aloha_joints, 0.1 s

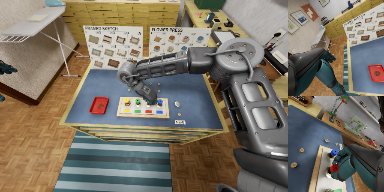R joints 109 25 -118 92 -61 106 17, 461 -167 942, 0 0 -100, -75 -67 0, 19, tips 14 29 124, 23 63 125, 6 63 125, -10 43 55. L joints 99 53 -61 98 75 -98 40, 561 272 1213, 0 0 -100, -100 0 0, 96, tips 15 12 123, 21 -106 124, 4 -106 125, -13 -107 122. Torso joints 521. Base. Head -24 58. Camera 223 -28 1431, 49 -22 -85, -41 -91 0
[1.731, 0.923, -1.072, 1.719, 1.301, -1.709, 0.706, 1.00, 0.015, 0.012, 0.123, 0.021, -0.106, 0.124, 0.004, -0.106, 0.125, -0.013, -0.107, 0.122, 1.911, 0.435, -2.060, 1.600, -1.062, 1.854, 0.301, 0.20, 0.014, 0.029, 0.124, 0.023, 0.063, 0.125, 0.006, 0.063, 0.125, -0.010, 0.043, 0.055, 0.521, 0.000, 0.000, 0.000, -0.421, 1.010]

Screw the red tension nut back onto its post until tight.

[1.733, 0.921, -1.071, 1.716, 1.302, -1.710, 0.705, 1.00, 0.015, 0.012, 0.123, 0.021, -0.106, 0.124, 0.004, -0.106, 0.125, -0.013, -0.107, 0.122, 1.897, 0.488, -2.070, 1.522, -0.863, 1.777, 0.640, 0.05, 0.017, 0.051, 0.117, 0.022, 0.053, 0.122, 0.006, 0.053, 0.121, -0.010, 0.042, 0.056, 0.520, 0.000, 0.000, 0.000, -0.421, 1.010]
